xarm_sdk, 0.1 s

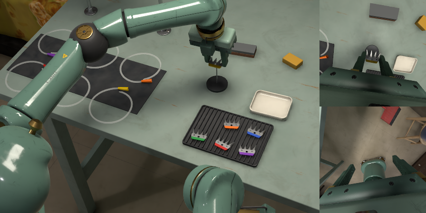R 535 -97 171, 0 0 -100, 0 -100 0, 110. L 717 467 95, 13 14 -98, 77 -64 1, 39. Camera 418 -507 1062, 9 66 -74, 97 -24 -10
right.set_servo_cartesian([535.1, -97.1, 171.4, 179.9, 0.1, 0.0])
right.set_gripper_position(850)
left.set_servo_cartesian([717.4, 466.5, 95.1, 179.4, -11.3, 50.5])
left.set_gripper_position(299)

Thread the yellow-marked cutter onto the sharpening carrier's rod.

right.set_servo_cartesian([535.2, -97.2, 171.2, 180.0, 0.0, 0.0])
left.set_servo_cartesian([719.4, 468.8, 93.0, 179.4, -11.5, 50.6])
left.set_gripper_position(252)
